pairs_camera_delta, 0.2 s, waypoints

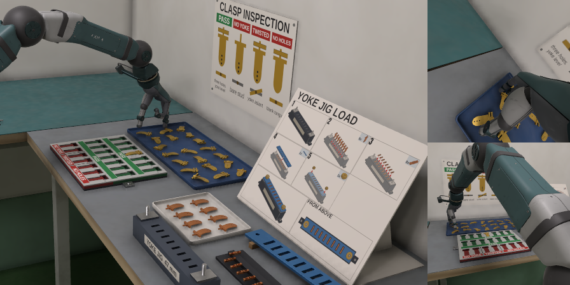R -183 -56 1936, -21 96 21, 71 0 70, 57, tips 15 -3 124, 15 96 125, 6 43 74. Base. Camera 672, 6 -93 -35

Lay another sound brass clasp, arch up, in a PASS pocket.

position x=+5 y=-5 z=-1 rotation rx=+0.8 ry=-1.3 rz=-3.4 grip=-10 thumb thumb_x=+0 thumb_y=+8 thumb_z=-2 index index_x=+0 index_y=-9 index_z=-4 middle middle_x=+0 middle_y=+0 middle_z=+0
